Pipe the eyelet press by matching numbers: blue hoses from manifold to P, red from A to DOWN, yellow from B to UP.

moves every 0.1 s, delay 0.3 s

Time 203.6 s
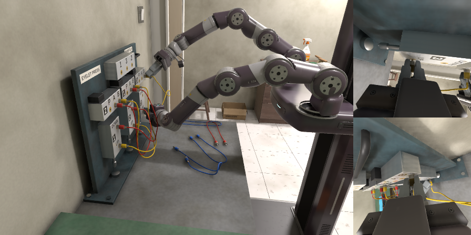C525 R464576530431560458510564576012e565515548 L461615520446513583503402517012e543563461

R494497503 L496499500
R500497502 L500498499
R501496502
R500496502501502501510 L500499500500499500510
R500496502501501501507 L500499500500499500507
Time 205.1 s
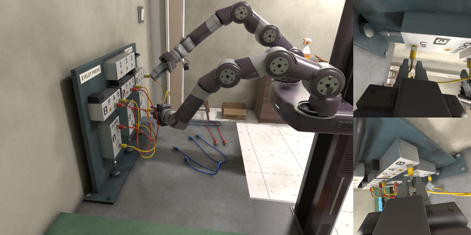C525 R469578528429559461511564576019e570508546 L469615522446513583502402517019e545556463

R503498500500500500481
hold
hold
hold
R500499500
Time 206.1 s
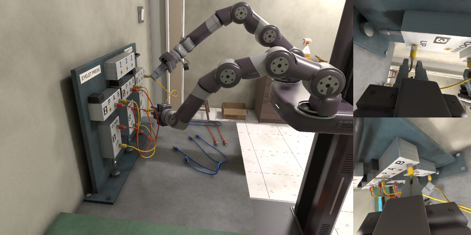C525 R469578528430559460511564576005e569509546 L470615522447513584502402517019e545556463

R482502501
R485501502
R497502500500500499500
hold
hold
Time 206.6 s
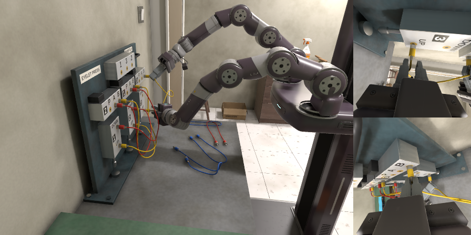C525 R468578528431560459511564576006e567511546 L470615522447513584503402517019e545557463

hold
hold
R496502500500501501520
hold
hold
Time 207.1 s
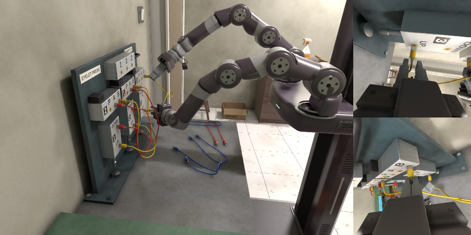C525 R468578528432560459511564576005e568511547 L470615522447513584503402517019e544557463

hold
hold
R503497500
hold
hold
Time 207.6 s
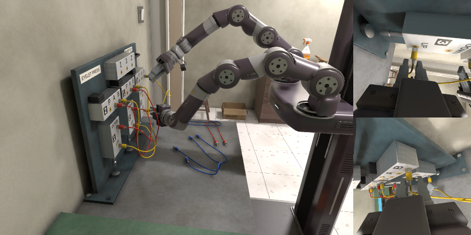C525 R467579528431560459511564576025e567511546 L469616522447513584502402517019e544556463

hold
hold
hold
hold
hold
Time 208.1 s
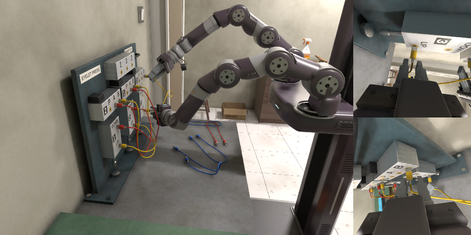C525 R467579528431560459511564576025e568511546 L469616522447513584502402517019e545556463

R502499500
R503499500
hold
hold
L501499500500500500481
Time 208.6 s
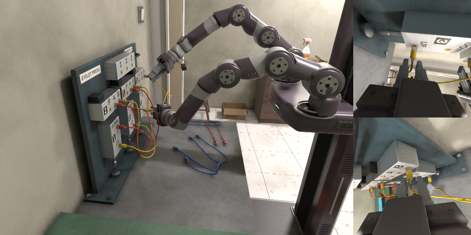C525 R467579528431560459511564576025e568511546 L469616522447513584502402517019e545556463

hold
L500499500
L496499501
L491499502
L487498502
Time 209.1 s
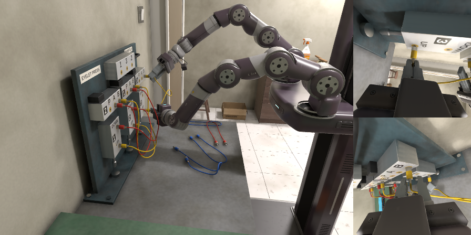C525 R467579528431560459511564576025e568511546 L469616522447513584502402517005e545556463

L484498502
R498501500 L485499503
L488500503
hold
L490499501
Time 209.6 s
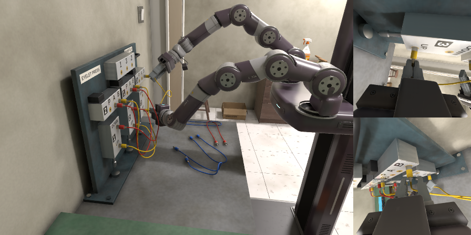C525 R468579528431560459511564576025e568511546 L468616523449514585502402517006e544559463

L496498499
L503498497
L504498497
hold
hold
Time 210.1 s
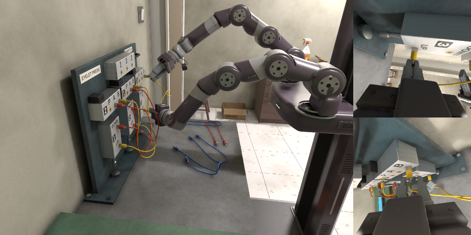C525 R468579528431560459511564576025e568511546 L468616523448513584502402517006e544559463

hold
L503498497500500500521
hold
hold
hold
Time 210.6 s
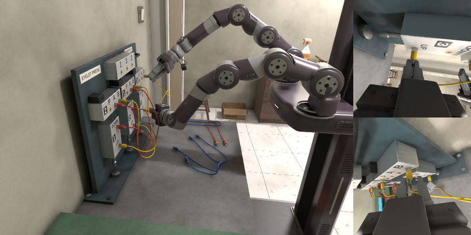C525 R467579528431560459511565576025e568510546 L468616523447513584502402517006e544557463

R503499501 L502500499
R513493504 L510499491
R527486506 L521496482499501501500
R544482503495499504500 L537494478495504504500
R555485498489498508500 L549496478488508508500
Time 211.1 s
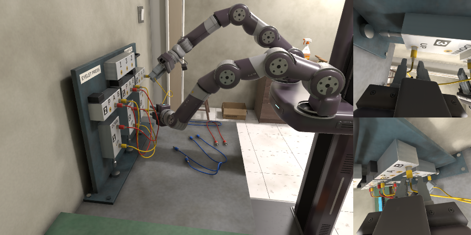C525 R468579528431560459511564576025e568510546 L469616522447513584502402517027e544557463

R551498491485500513500 L551499482480513514500
R541512485483504516503 L548502488474517518500
R530524484485512518500 L543503491471519519500
R523530485490519517500 L538501491470519519500
R520533488497525511500 L530493487470519519500
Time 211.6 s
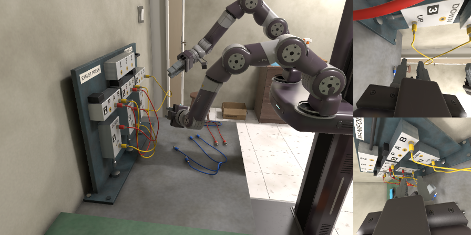C525 R491575527424542451501577564025e580498549 L490615511455525586520409537027e548542456

R519533491502528505500 L521483482470520520500
R519532492507529498500 L510476477470520520500
R518532493511529492500 L499473476470519519500
R519533494514528485500 L484473478470518519500
R520534494515527480500 L472475482472517518500
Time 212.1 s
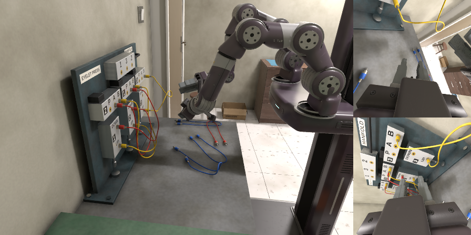C525 R501589521405521477505583555028e572510536 L505613505467553578559447561027e558522455

R521534493514524475500 L468483490482511511500
R522533491513521472500 L471493498492504505500
R523533490511518470500 L483498501
R524533488509515468500 L495498501499500501500
R526535486507512467500 L501498501
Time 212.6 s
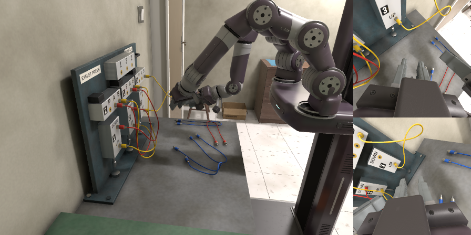C525 R512609518420549534559556559028e576514509 L495601495468576556586498552027e563508455

R527537484505510468500
R523534484502506478500
R517526487500503489500
R510514493
R504505498
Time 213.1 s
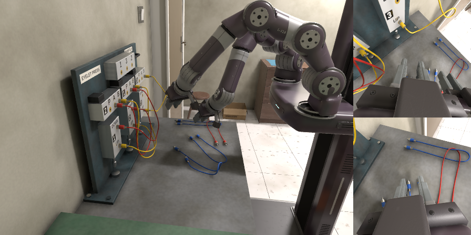C525 R525627510466575557588505546028e574523498 L492600496467577555586500552027e561509455

hold
hold
hold
hold
hold
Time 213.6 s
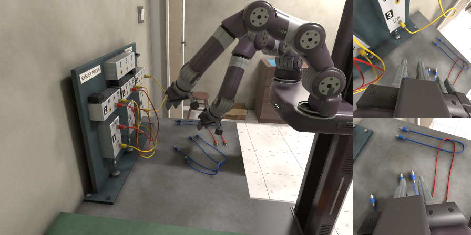C525 R528633507471577557589500545028e573529495 L492600496467577555586500552027e561509455

R500499502 L502498501
hold
R501499501
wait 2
R497514508
R494529515
R494533516500500499500
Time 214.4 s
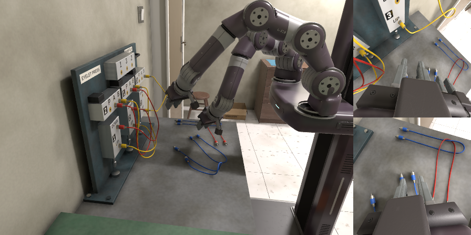C525 R528633508471577557589500545028e573529495 L492600496467577555586500552027e561509455

R496528511
R499519506
R500512502
R501505501
hold
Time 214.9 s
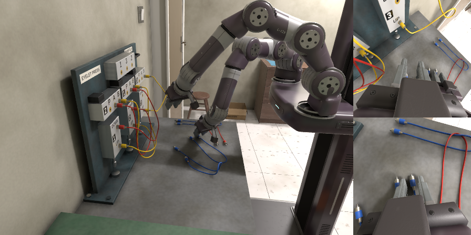C525 R525646513472577558589499545028e568540497 L492600496467577555586500552027e561509455

L500500501
hold
R501502501500500500472
hold
hold
